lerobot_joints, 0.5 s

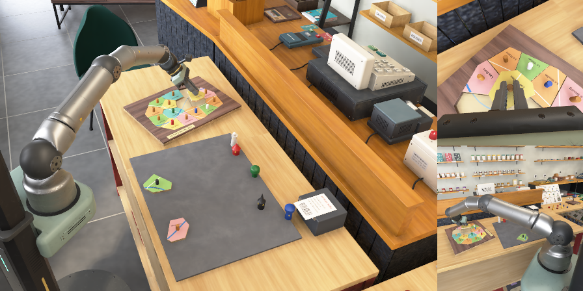R joints -8 69 -5 44 -38 59 -91, 810 -44 74, 27 -56 -78, -90 -44 0, 10. Torso joints 505. Base. Camera -535 -923 1134, 66 37 -65, 50 -87 1
{"j1.pos": -8.4, "j2.pos": 69.0, "j3.pos": -4.9, "j4.pos": 44.5, "j5.pos": -38.1, "j6.pos": 58.9, "j7.pos": -91.0, "grip.pos": 9, "t1.pos": 504.7, "forward.pos": 0.0, "left.pos": 0.0, "turn_left.pos": 0.0}

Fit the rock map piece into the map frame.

{"j1.pos": -8.3, "j2.pos": 71.2, "j3.pos": -4.6, "j4.pos": 41.0, "j5.pos": -38.0, "j6.pos": 59.4, "j7.pos": -91.9, "grip.pos": 0, "t1.pos": 504.6, "forward.pos": -0.1, "left.pos": -0.2, "turn_left.pos": 0.0}
